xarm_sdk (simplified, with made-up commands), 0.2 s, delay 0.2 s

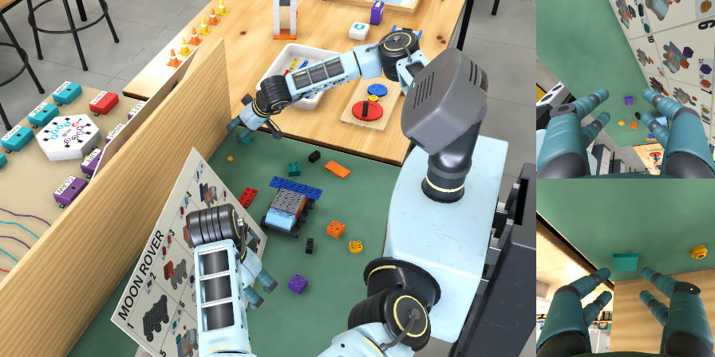R 615 -379 937, 55 -17 -82, 29 96 0, 39, tips 18 -27 131, 19 28 131, -19 28 131, -19 -28 131. L 332 183 1095, -8 -25 -97, 95 -32 1, 43, tips 19 30 131, 19 -29 131, -19 -30 131, -19 30 131. Base. Camera 39 718 1973, 29 -64 -71, -92 -39 -3
right.set_servo_cartesian([614.5, -379.2, 937.5, -179.7, 35.0, 163.5])
right.set_gripper_position(296)
right.move_thumb(18.3, -27.0, 131.2)
right.move_index(18.6, 28.1, 131.0)
right.move_middle(-18.6, 27.8, 131.1)
right.move_ring(-18.6, -27.8, 131.1)
left.set_servo_cartesian([331.8, 183.2, 1094.6, 179.7, 15.0, 71.2])
left.set_gripper_position(328)
left.move_thumb(18.8, 29.8, 130.9)
left.move_index(18.6, -29.4, 131.2)
left.move_middle(-18.6, -29.9, 131.0)
left.move_ring(-18.6, 30.2, 131.2)
base.move(0.0, 0.0, 0.0)

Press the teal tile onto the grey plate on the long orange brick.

right.set_servo_cartesian([614.3, -378.6, 931.4, -179.8, 35.0, 163.4])
right.set_gripper_position(284)
right.move_thumb(18.3, -26.7, 131.5)
right.move_index(18.6, 27.1, 131.0)
right.move_middle(-18.6, 26.8, 131.1)
right.move_ring(-18.6, -26.8, 131.1)
left.set_servo_cartesian([331.6, 183.2, 1094.6, 179.6, 15.0, 71.2])
left.set_gripper_position(331)
left.move_thumb(18.8, 30.0, 130.9)
left.move_index(18.6, -29.2, 131.1)
left.move_middle(-18.6, -29.3, 131.1)
left.move_ring(-18.6, 30.5, 131.3)
